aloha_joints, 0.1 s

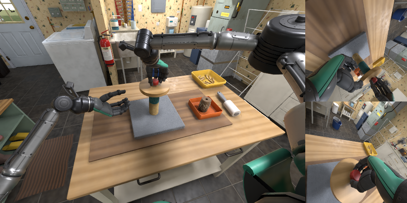R joints 109 38 -106 96 67 -92 105, 549 -192 252, 0 1 -100, 67 -74 0, 30, tips 15 25 124, 21 70 126, 4 71 125, -13 64 121, -28 66 109. L joints 34 25 -33 100 75 -61 132, 515 -41 222, 19 -97 13, -18 9 98, 42, tips 15 -18 124, 21 -75 125, 4 -75 125, -13 -76 122, -27 -77 109. Torso joints 350. Base. Head -19 40. Camera 96 -27 554, 70 -25 -67, -32 -95 1
[0.592, 0.439, -0.583, 1.745, 1.304, -1.067, 2.303, 0.44, 0.015, -0.018, 0.124, 0.021, -0.075, 0.125, 0.004, -0.075, 0.125, -0.013, -0.076, 0.122, -0.027, -0.077, 0.109, 1.911, 0.665, -1.857, 1.682, 1.177, -1.612, 1.836, 0.32, 0.015, 0.025, 0.124, 0.021, 0.070, 0.126, 0.004, 0.071, 0.125, -0.013, 0.064, 0.121, -0.028, 0.066, 0.109, 0.350, 0.000, 0.000, 0.000, -0.329, 0.698]

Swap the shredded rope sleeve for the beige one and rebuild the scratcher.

[0.593, 0.439, -0.582, 1.744, 1.305, -1.068, 2.302, 0.44, 0.015, -0.018, 0.124, 0.021, -0.076, 0.125, 0.004, -0.075, 0.125, -0.013, -0.076, 0.122, -0.028, -0.077, 0.109, 1.889, 0.477, -1.875, 1.427, 1.323, -1.842, 2.182, 0.16, 0.017, 0.039, 0.120, 0.021, 0.061, 0.123, 0.004, 0.065, 0.123, -0.013, 0.064, 0.121, -0.028, 0.066, 0.109, 0.349, 0.000, 0.000, 0.000, -0.328, 0.698]
